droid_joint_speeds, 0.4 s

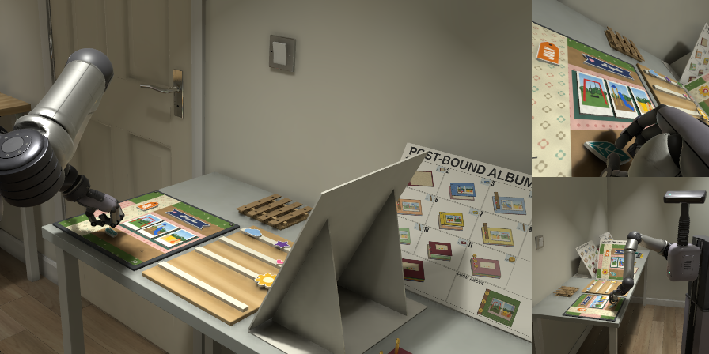R joints 117 -9 34 100 88 64 -10, 479 -13 829, 20 6 -98, 43 -90 4, 2, tips 14 27 91, 15 48 91, 6 36 62, -8 34 55. Torso joints 760. Base. Camera -723 -888 1509, 87 35 -35, 38 -92 3

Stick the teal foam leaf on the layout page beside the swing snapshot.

[-0.07, -0.02, -0.05, -0.04, -0.05, -0.03, 0.04, 1.00, 0.000, 0.002, 0.000, 0.000, 0.002, 0.000, -0.002, 0.000, -0.001, 0.000, -0.001, -0.003, 0.000, 0.000, 0.000, 0.000]
